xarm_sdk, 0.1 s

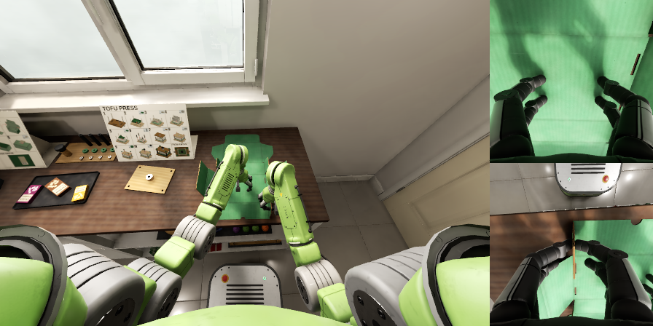R 393 -117 54, 0 0 -100, -2 100 0, 0, tips 19 -2 144, 18 11 141, -18 30 147, -18 -30 147. L 504 31 18, 1 0 -100, -2 100 0, 78, tips 19 47 146, 18 -47 147, -18 -48 146, -18 49 147. Base. Head 0 54. Camera 99 -1 772, 59 0 -81, 0 -100 0
right.set_servo_cartesian([393.1, -116.7, 54.5, 179.9, 0.0, -179.1])
right.set_gripper_position(0)
right.move_thumb(18.5, -2.4, 144.4)
right.move_index(18.4, 10.6, 140.6)
right.move_middle(-18.4, 29.7, 146.6)
right.move_ring(-18.4, -29.7, 146.7)
left.set_servo_cartesian([503.8, 30.7, 17.7, -179.8, 0.4, -179.1])
left.set_gripper_position(528)
left.move_thumb(18.5, 47.1, 146.5)
left.move_index(18.4, -47.3, 146.8)
left.move_middle(-18.4, -48.1, 146.1)
left.move_ring(-18.4, 48.7, 146.8)
base.move(0.0, 0.0, 0.0)
head.move(-0.1, 54.0)

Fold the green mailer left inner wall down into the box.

right.set_servo_cartesian([396.0, -116.4, 53.5, 179.9, -0.1, -179.2])
right.move_thumb(18.4, 12.1, 136.6)
right.move_index(18.4, -5.5, 131.9)
right.move_middle(-18.4, 29.4, 146.5)
right.move_ring(-18.4, -29.3, 146.7)
left.set_servo_cartesian([502.2, 32.4, 3.1, -179.9, -0.3, -179.2])
left.set_gripper_position(547)
left.move_thumb(18.5, 48.1, 146.5)
left.move_index(18.4, -49.3, 146.8)
left.move_middle(-18.4, -47.7, 146.0)
left.move_ring(-18.4, 42.5, 148.5)
